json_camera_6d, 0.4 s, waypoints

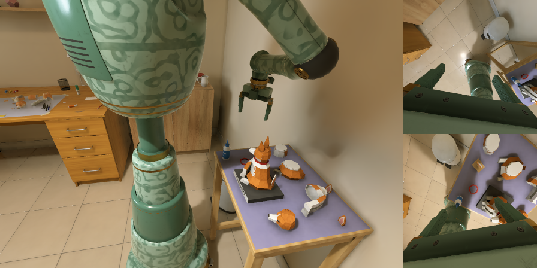R 225 -90 824, -3 85 53, 79 34 -50, 110. L -100 -386 1073, -3 85 53, 79 34 -50, 110. Base. Camera 606, 3 -85 -53
{"right": {"position": [0.225, -0.090, 0.824], "rotation": [0.607, -0.406, 0.683, 0.795, 0.337, -0.505], "gripper": 0.110}, "left": {"position": [-0.100, -0.386, 1.073], "rotation": [0.607, -0.405, 0.684, 0.794, 0.338, -0.505], "gripper": 0.110}, "base": [0.000, 0.000, 0.000]}

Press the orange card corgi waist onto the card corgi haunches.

{"right": {"position": [0.225, -0.090, 0.823], "rotation": [0.607, -0.407, 0.682, 0.794, 0.338, -0.505], "gripper": 0.110}, "left": {"position": [-0.100, -0.386, 1.072], "rotation": [0.607, -0.406, 0.683, 0.794, 0.338, -0.505], "gripper": 0.110}, "base": [0.022, -0.007, 0.016]}
